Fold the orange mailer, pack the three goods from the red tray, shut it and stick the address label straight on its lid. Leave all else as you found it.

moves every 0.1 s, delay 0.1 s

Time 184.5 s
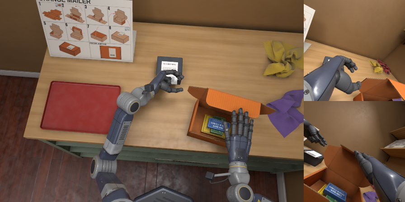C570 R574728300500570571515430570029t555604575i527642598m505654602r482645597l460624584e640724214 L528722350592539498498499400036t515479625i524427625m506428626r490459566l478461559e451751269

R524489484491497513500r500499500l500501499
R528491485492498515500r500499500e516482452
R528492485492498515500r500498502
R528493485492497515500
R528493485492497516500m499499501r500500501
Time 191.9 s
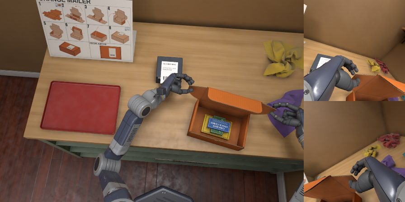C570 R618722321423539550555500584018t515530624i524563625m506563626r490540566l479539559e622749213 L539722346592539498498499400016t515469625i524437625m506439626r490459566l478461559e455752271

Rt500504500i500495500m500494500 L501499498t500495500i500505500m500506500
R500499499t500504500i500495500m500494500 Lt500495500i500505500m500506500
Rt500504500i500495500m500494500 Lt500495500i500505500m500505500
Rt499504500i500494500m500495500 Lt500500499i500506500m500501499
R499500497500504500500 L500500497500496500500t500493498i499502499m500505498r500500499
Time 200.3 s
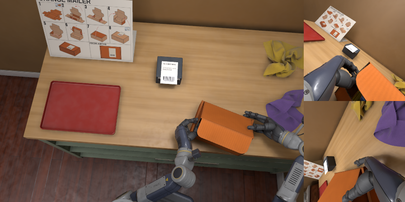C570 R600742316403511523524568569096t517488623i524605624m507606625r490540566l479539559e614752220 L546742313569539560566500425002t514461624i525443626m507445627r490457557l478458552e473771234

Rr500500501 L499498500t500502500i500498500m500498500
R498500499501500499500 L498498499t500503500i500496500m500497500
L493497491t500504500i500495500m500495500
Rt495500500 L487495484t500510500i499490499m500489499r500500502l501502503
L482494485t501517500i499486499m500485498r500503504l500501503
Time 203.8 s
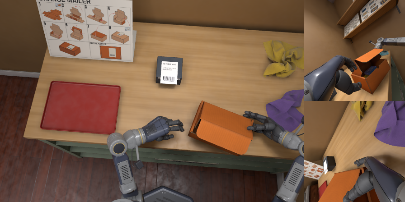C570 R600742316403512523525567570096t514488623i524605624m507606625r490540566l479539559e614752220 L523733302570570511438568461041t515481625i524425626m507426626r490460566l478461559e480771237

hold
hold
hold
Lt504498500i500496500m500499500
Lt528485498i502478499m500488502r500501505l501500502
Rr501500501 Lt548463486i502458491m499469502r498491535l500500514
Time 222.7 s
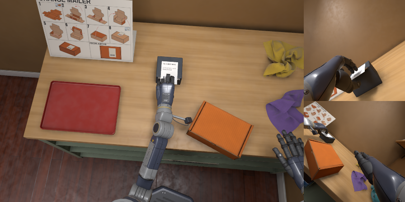C570 R618726274494591542488458590029t556604574i527643597m504654602r483644598l460623585e616759197 L519749362506564576495576436029t515475625i524431626m506432626r490460567l478461560e487769241

Lt500494500i500506500m500506500
hold
Lt500494500i500507500m500506500
Lt500495500i500507500m500506500
Lt500495500i500507500m500506500
Lt500495499i500507499m500506499
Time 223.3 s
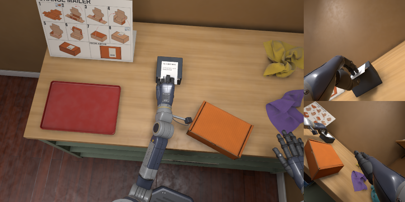C570 R618726274494591542488458590029t556604574i527643597m504654602r483644598l460623585e616759197 L519749362506564576495576436012t515467625i524441626m506441626r490460567l478461560e487769241

Lt500494499i500507499m500506499
Li500506500m500506500
Lt500499500i499501500m500501500
Lt500493497i498503498m500503497r500500498l501500499
Lt501486495i498505497m499506496r500500497l501500497
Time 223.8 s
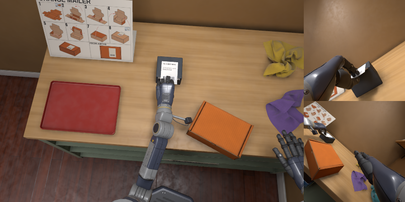C570 R618726274494591542488458590029t556604574i527643597m504654602r483644598l460623585e616759197 L519748362506564576495577436004t515465625i524447626m506445626r490460567l478461560e487769241

Lt502482493i498507496m499507496r500500497
L499498497t502484494r500500497l501500497
L498494494t502486495m500508496r500500497l501500497
L498488489t502489496i498509496m500509496r500500497
L498479483499500500500t501491496i498510495r500500497l500500498
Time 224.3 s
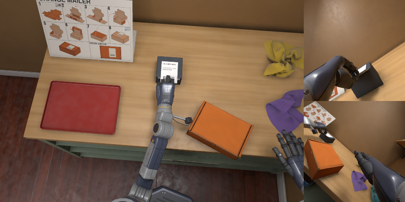C570 R618726275494591542488458590029t555604574i527643597m504654602r483644598l460623585e616759197 L519747362506564576495577436000t516459623i523446626m506445625r490460562l479461555e487769241

L498472479498500500500t501490496i499510496r500500497l500500498
L499471482498500500500
L504474480498503500500i499507497r500499498l500499498
L512478473499507500500
L519481466500510500500
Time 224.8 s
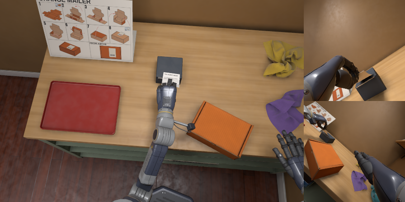C570 R618726274494591542488458590029t555604574i527643597m504654602r483644598l460623585e616759197 L521733350509566574493575434000t516459623i524449624m507448624r491460558l479460552e487769242

L525483461500512500500i498506498r499499499l500499499
L527484459500514500500
L528485459500515500500
L528486460500514500500r500498499l500499499
L529487460500513500500
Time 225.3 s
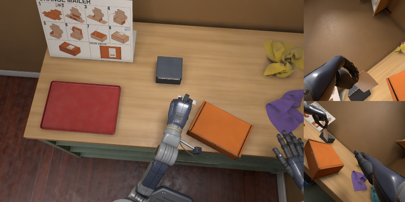C570 R618726274494591542488458590029t555604574i527643597m504654602r483644598l460623585e616759197 L536724328527566570476575438000t516459623i523449625m507448624r490459557l478459551e485770238

L530489462501511499500
L531494466501508499500
L533499470500505500500
L534501472500502500500
L535503473501500499500
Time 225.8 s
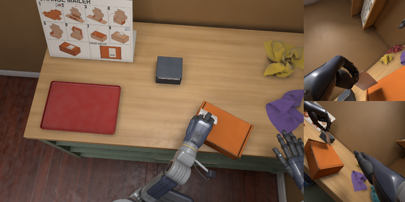C570 R618726274494591542488458590029t555604574i527643597m504654602r483644598l460623585e616759197 L555720309537565566467576443000t516459623i523449625m507448624r490457556l478458550e487770237

L535504474501500499500
L526503479
R499499499 L511501490
hold
hold
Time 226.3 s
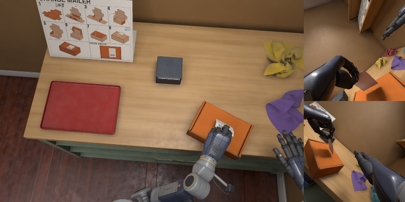C570 R618726274494591542488458590029t555604574i527643597m504654602r483644598l460623585e616759197 L568722300538564567468577444000t516459623i523449625m507448624r490457556l478458550e491769238

hold
hold
R498508504500492500500 L504504509
R497516510500485499500 L509507518t500489496
R496520512499483499500 L509508519
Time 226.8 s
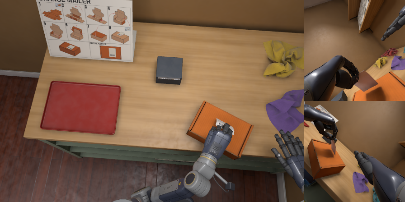C570 R617728275491591541480458588029t555604574i527643597m504654602r483644598l460623585e616759197 L569723302538565566468576444000t516459623i523449625m507448624r490457556l478458550e491769238

R496520512499483499500 L506509514
R496519511499483500500 L503509507
R496518511499483500500 L499510500
R496518511499483499500 L496511495501500499500
R496518512499483499500 L494510491502500499500
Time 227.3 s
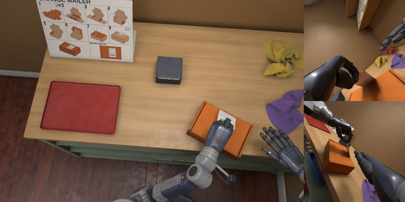C570 R615739282479592534452460578029t555604574i527643597m504654602r483644598l460623585e616758199 L572729307538564567468577444000t516459623i523449625m507448624r490457556l478458550e491769238

R496519512499483499500 L493511490502500499500
R496519512499483499500 L494511490502500499500
R496518512500483499500 L494512490502500499500
R497517511500484499500 L494512491502500499500
R497510506500491500500 L495512493
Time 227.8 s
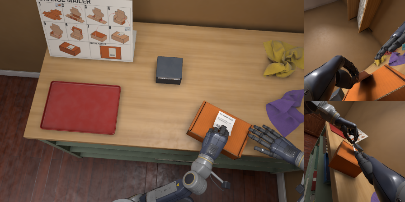C570 R614750289471592524428462558029t555604574i527643597m504654602r483644598l460623585e620754206 L569735302539561569469579447000t516459623i523449625m507448624r490457556l478458550e482771231

R498503501500497500500 L496512494501500499500
L496513494502500498500
L496511494
L498507496
R499499500
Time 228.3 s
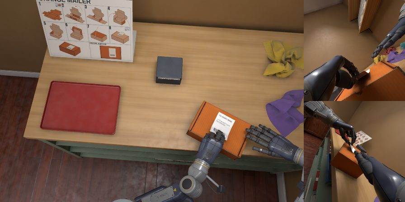C570 R613752290469592522425462554029t555604574i527643597m504654602r483644598l460623585e621752208 L567742300540559570471581449000t515459623i523449625m507448624r490457556l478458550e475771225

hold
L499499499
R497500500 Lt500492497i499505498m499504498
R485503506 Lt500497499i500502499m500501499
R473506513 Lt500501500i500499500m500499500
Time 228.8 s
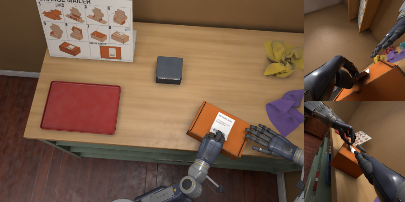C570 R612752290469592522425462554029t555604574i527643597m504654602r483644598l460623585e621752208 L568742300540559570471581449000t515459623i524449625m506448624r490457556l478458550e474771225

R468507516 Lt500502500i500498500m500498500
R467507516e493503506 Lt500503500i500496500m500497500
R468507515 Lt500504500i500495500m500495500
R472507514 Lt500512501i500489501m500489501r500500503l500502503
R483509508500500500500 Lt500514501i500490501r500501504l500501503
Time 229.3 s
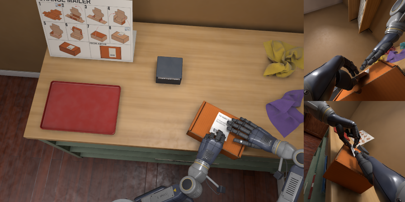C570 R595757299469593522425462554029t555604574i527643597m504654602r483644598l460623585e616755211 L568742299540559570471581449006t515464623i524443625m506443624r490457556l478458550e475771225

R494511502 Lt500513501m500493501r500502507l501502506
R499512500 Lt500509501i500497500l501501503
R499511499 L498499498t500506500r500500503l500500502
R499507499 L496499495r500500502l500500502
Ri499499501m500498502 L493499493499500501500t500504500r500500502
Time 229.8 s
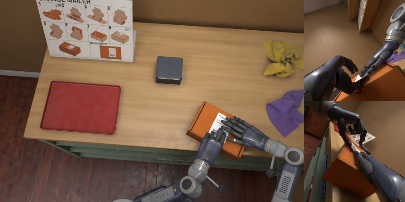C570 R592762301469592523425461553031t555604574i528645595m505655600r483646596l460623585e613757211 L567742299540559570471581449028t516477624i524434626m506434625r490459563l478460556e474771225

Rl500501499 L492500491498500501500t499502501
Ri499498502m499497504r499498502 L492500491498500501500r500501501l500500502
Rr499498503 L492500492t499500501r500501501
Ri499498503m499496505l501499501 L491499493499500501500t499500500
Rm499497504r499497504 L488499494498500501500t500499500
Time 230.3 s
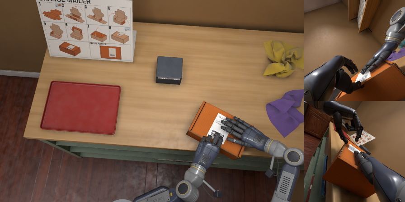C570 R592762301468592523425461553031t555604574i527644595m505655600r483646596l460624584e613757211 L563742295539561569470579447029t515478625i524434626m506434625r490460566l478461559e471771222

Ri499497503m499496505 L483498494498500501500t499498500l501500500
Rm499495505r498498503 L480497494498500501500t500496500
L481497494498500501500t500495500
Rr499497503 L489498496
Ri499498503r500495505 L497499499
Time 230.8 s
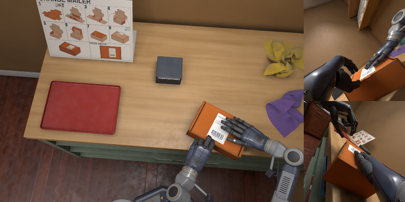C570 R592762301468592523425460553030t555604574i527643596m504654601r482646597l461623585e613757211 L554741292538564567468577444024t515473625i524434626m506434625r490460566l479461559e465770217

Ri499497503r500496504
Ri499498503m500496505r500497503
hold
hold
R501497499i499499501m500495505 L483489507496495502500
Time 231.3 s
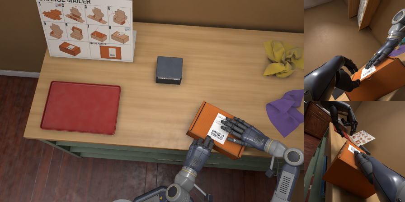C570 R592762301468592524425460553030t555604574i527644597m504654601r482645597l461623585e613757211 L554741292538564567468577444023t515472625i524434626m506434625r490460566l479461559e465770217

R500492499i499497502 L467478514492492504500
R498489497i500499501 L463476516491494504500
R496488493499502499500i501501499r500501499 L464479517492496504500
R491492486500504499500i501502498m500502498 L467484519492502505500
R485497479500506500500m500504497r500502498 L470488521493508505500
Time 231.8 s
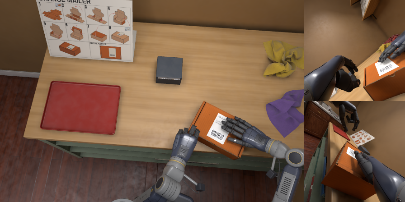C570 R591758299470593523426462555027t555604574i526642598m504649606r482643599l461623585e614757211 L537731300528575560469566431023t515472625i524434626m506434625r490460566l479461559e474771223

R482498476500507500500m500503497 L471490522493512504500
R482499476500506500500 L472491523493514504500
R484502480500505500500 L473491523493515505500
R488504486499504500500m500499500 L474491522493515505500
R494506492m500499500 L483494514496510503500
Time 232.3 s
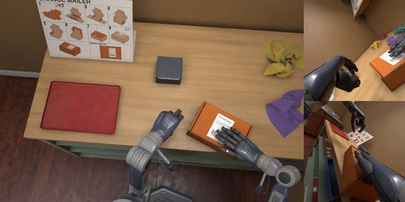C570 R582758287473593526433462563028t555604574i527643597m504650606r482645597l461623585e603765200 L522726313532585541447552434023t515472625i524434626m506434625r490460566l479461559e487769245

R498509497m500504495
R499510498m500506493
R500511498m500505494
R499508500m501503496
hold
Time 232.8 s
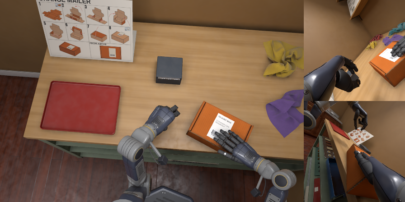C570 R582762286472592527434461564030t555604574i527644596m504654601r482646596l461623585e599767197 L519725315533587538442550436023t515472625i524434626m506434625r490460566l479461559e487765254

R499496500m501497502r501499501
R499487500m501500499
R499481499499500499500m501501497r500499501
R501480497500501499500m500501498
R511479486500507500500
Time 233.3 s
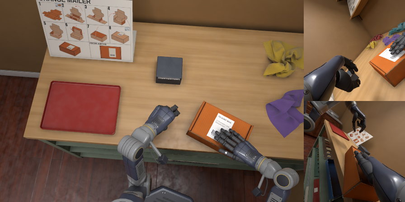C570 R582757286473593526434462564028t555604574i527643597m505652605r483645598l461623585e601766199 L519726315533587537442550436023t515472625i524434626m506434625r490460566l479461559e487765254

R522479475500513500500m499500499e499502487
R530481472500515500500m500501499
R536483474500514500500m500504495
R541485476499512500500
R544485478499511500500
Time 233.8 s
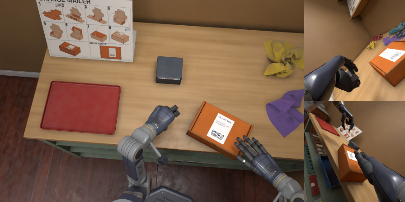C570 R597746274480592532451462578028t555604574i527643597m504650607r482644598l461623585e601767194 L519726315533587538442550436023t515472625i524434626m506434625r490460566l479461559e487765254

R544485478500510500500
R542486479500510500500 L499499499
R527491486
R508497495499502499500
hold
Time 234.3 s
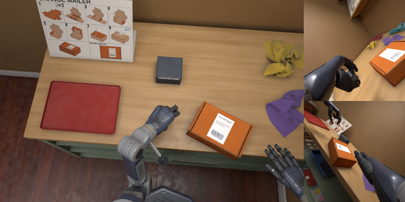C570 R617740264485592535464462585028t555604574i527643597m504650606r482644598l461623585e608764192 L519725315533587537442550436023t515472625i524434626m506434625r490460566l479461559e487765254

R498499500500500500500
hold
R498500498
R482506492498500499500
R464513485495500498500
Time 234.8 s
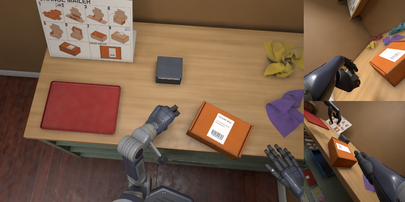C570 R616740264485593534464463585028t555604574i527643597m504650606r482644598l461623585e608764192 L519725315533587537442550436023t515472625i524434626m506434625r490460566l479461559e487765254

R456515481494501497500
R455515480494501497500
R455516481494500497500
R456517482494500498500
R462518488495500499500
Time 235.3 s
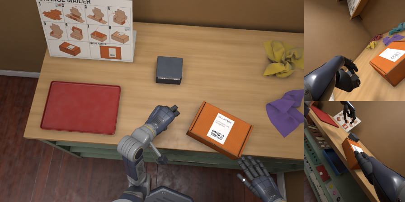C570 R592750254491597524463474589028t555604574i527643597m504650606r482644598l461623585e588770187 L519726315533587537442550436023t515472625i524434626m506434625r490460566l479461559e487765254

R469519495496500499500
R476521502
R481523507
R483524509e460490485
R484523510
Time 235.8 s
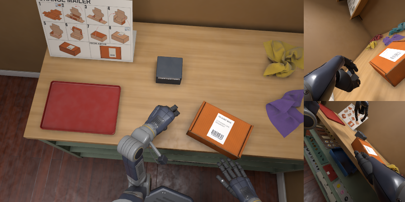C570 R577762254492598519463479591028t555604574i527643597m504650606r482644598l461623585e562770179 L519726315533587537442550436023t515472625i524434626m506434625r490460566l479461559e487765254

R489517511
R496511513
R502506514
R505502513
R506500513
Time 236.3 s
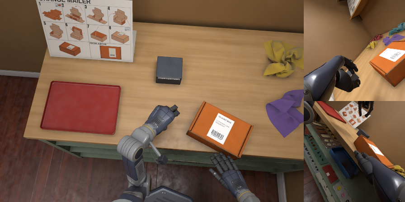C570 R574769261492598519463479591028t555604574i527643597m504650606r482644598l461623585e556768176 L519726315533587537442550436023t515472625i524434626m506434625r490460566l479461559e487765254

R506500513l499500500
R506499513
R505499511r500501499
R502496497
R500491482
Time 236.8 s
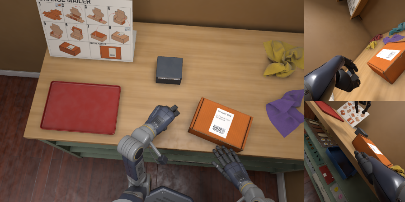C570 R577769268492598519463479591028t555604574i527643597m504650606r483645598l460623585e568771180 L519726315533587537442550436023t515472625i524434626m506434625r490460566l479461559e487765254

R505481476
R514471476
R523466479
R530465483500500500500
R537469491502499501500
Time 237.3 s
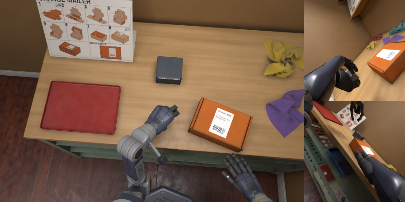C570 R584755256492598520463478590028t555604574i527643597m504650606r483645597l460623585e574771183 L519726315533587537442550436023t515472625i524434626m506434625r490460566l479461559e487765254

R543476499505499502500e554492508
R548481505506500503500e545490503
R550484508506500503500
R550485509507499503500
R548485509507500503500
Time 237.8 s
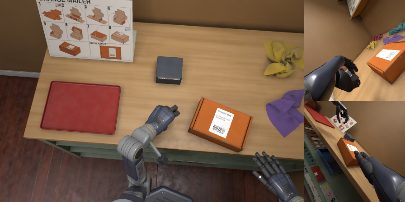C570 R610743258487595530463468587028t555604574i527643597m504650606r483645597l460623585e601767188 L519725315533587537442550436023t515472625i524434626m506434625r490460566l479461559e487765254

R530490506504500501500
R509496501
hold
R498500499
hold
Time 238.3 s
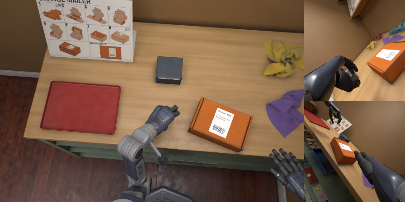C570 R620740260485593534463463585028t555604574i527643597m504650606r483645597l460623585e610763189 L519726315533587537442550436023t515472625i524434626m506434625r490460566l479461559e487765254

hold
hold
hold
hold
hold
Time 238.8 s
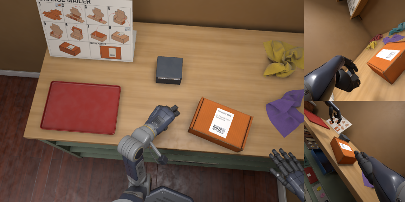C570 R621740260486593534463463585028t555604574i527643597m504650606r483645597l460623585e610763189 L519726315533587537442550436023t515472625i524434626m506434625r490460566l479461559e487765254

hold
hold
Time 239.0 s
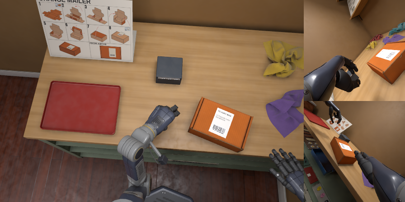C570 R620740260486593534463463585028t555604574i527643597m504650606r483645597l460623585e610763189 L519726315533587537442550436023t515472625i524434626m506434625r490460566l479461559e487765254

hold
hold
hold
hold
hold
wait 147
done
